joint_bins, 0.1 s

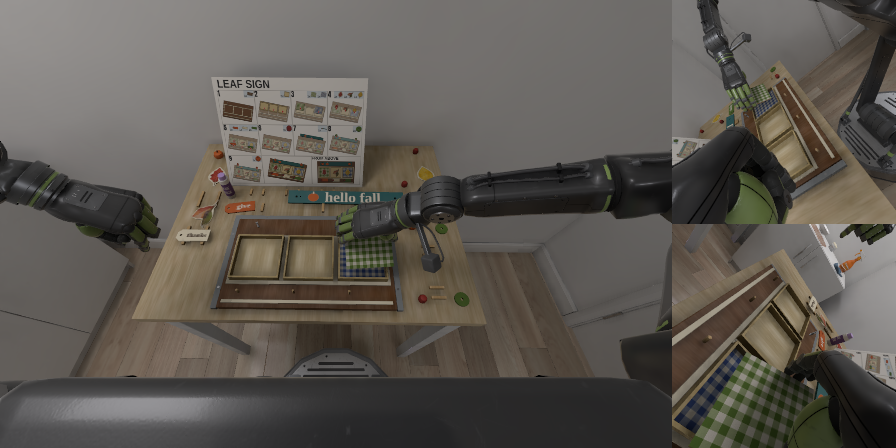R joints 91 45 -118 118 67 -27 -12, 402 -72 888, 28 -1 -96, 0 100 -1, 96, tips 15 -18 120, 21 105 123, 4 105 125, -12 115 117, -28 113 96. L joints 36 92 -40 111 126 -75 -77, 320 355 1000, 0 0 -100, 1 100 0, 0, tips 21 -44 81, 18 -48 124, 6 -44 74, -10 -40 66, -22 -39 60. Torso joints 452. Base. Head 0 56. Camera 93 1 1409, 56 0 -83, 0 -100 0

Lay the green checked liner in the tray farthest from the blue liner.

120 115 138 126 111 117 147 249 128 128 128 128 128 128 128 128 128 128 128 128 128 128 128 128 128 128 128 128 128 128 0 128 128 128 128 128 128 128 128 128 128 128 128 128 128 128 128 128 128 128 128 128
